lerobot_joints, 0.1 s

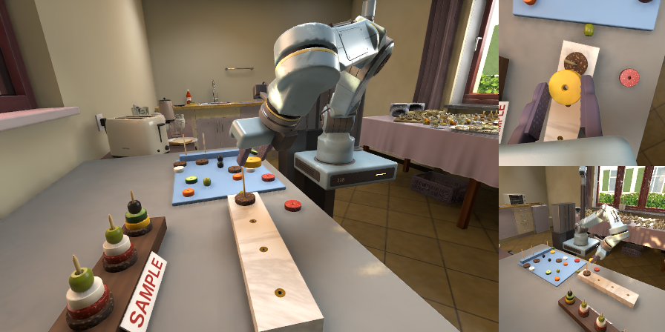R joints 23 57 -39 55 -36 108 -105, 475 -452 140, -55 -20 -81, -34 94 0, 37. Torso joints 483. Camera 903 -577 269, -92 22 -32, 24 97 -4
{"j1.pos": 22.9, "j2.pos": 56.6, "j3.pos": -39.4, "j4.pos": 55.0, "j5.pos": -35.9, "j6.pos": 107.7, "j7.pos": -105.2, "grip.pos": 51, "t1.pos": 483.0}

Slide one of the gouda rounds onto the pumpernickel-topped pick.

{"j1.pos": 23.5, "j2.pos": 55.4, "j3.pos": -39.4, "j4.pos": 58.4, "j5.pos": -35.3, "j6.pos": 104.1, "j7.pos": -104.4, "grip.pos": 38, "t1.pos": 483.0}
